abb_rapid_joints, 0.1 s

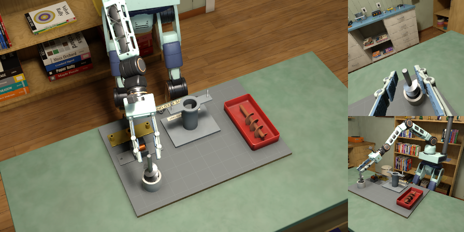R joints 23 59 25 77 8 -11 148, 863 -80 169, 86 2 -51, 2 -100 -1, 45. Torso joints 383. Base. Camera 1741 -119 1388, -64 9 -77, 18 98 -3
MoveAbsJ [23.1,59.4,24.8,76.6,8.4,-11.3,148.4], vmax, fine, tool0;
g_MoveTo 44.7;
Set_torso [383.0];
Set_base [0.0,0.0,0.0];

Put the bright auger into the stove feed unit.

MoveAbsJ [22.6,60.8,24.5,74.9,7.8,-11.1,148.8], vmax, fine, tool0;
Set_base [-0.1,0.1,0.0];
